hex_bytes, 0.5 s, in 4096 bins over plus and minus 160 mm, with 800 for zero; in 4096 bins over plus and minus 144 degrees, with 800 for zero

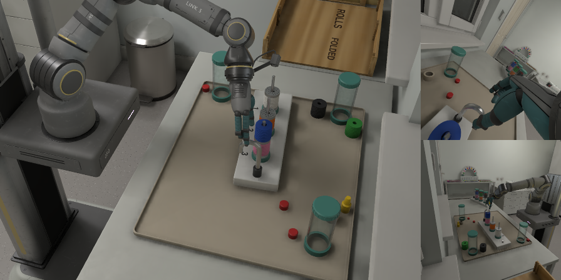R 85 793 835, 19 97 -15, -24 -11 -97, 50, tips 13 3 106, 15 78 107, 4 53 96. Base. Camera 969, 0 70 71, 100 0 0

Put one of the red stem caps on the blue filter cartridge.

8008008008008008000008007E47FA80D82E7F080A89D80D800800800
